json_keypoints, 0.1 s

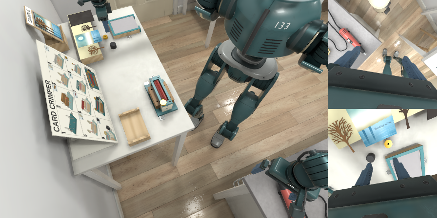R 257 -672 105, 0 1 -100, -63 -78 -1, 53. L 498 299 202, 0 0 -100, 0 -100 0, 110. Base. Camera 761 78 832, -37 -27 -89, -61 79 1
{"right": {"points": [257.4, -673.5, 224.5, 280.2, -644.0, 104.7, 233.9, -700.8, 104.4]}, "left": {"points": [497.8, 299.1, 321.8, 498.1, 234.0, 201.9, 498.1, 364.0, 201.7]}, "base": [0.0, 0.0, 0.000]}

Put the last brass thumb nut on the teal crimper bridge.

{"right": {"points": [249.6, -697.5, 194.6, 272.4, -669.2, 74.5, 226.1, -726.0, 74.6]}, "left": {"points": [498.0, 299.0, 322.5, 498.4, 233.9, 202.6, 498.3, 363.9, 202.4]}}
